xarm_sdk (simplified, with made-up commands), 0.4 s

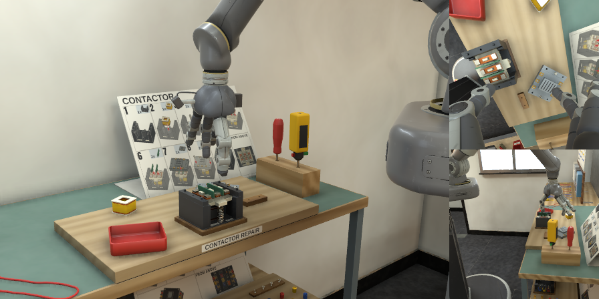R 589 -225 1004, 1 0 -100, 66 -75 1, 116, tips 0 -71 176, 30 124 157, 0 68 178, -30 121 160. Base. Camera 102 807 1321, 39 -88 -25, -91 -41 1
arm.set_servo_cartesian([588.6, -224.6, 1003.6, 179.3, -0.4, 41.6])
arm.set_gripper_position(648)
arm.move_thumb(0.0, -71.1, 176.2)
arm.move_index(30.3, 124.2, 157.4)
arm.move_middle(0.0, 68.3, 178.3)
arm.move_ring(-30.3, 121.0, 160.3)
base.move(0.0, 0.0, 0.0)

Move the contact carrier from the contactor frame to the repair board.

arm.set_servo_cartesian([566.3, -164.5, 992.9, 179.0, -0.3, 57.8])
arm.set_gripper_position(651)
arm.move_thumb(0.0, -71.1, 176.1)
arm.move_index(30.3, 124.3, 157.7)
arm.move_middle(0.0, 69.0, 178.1)
arm.move_ring(-30.3, 124.3, 157.2)
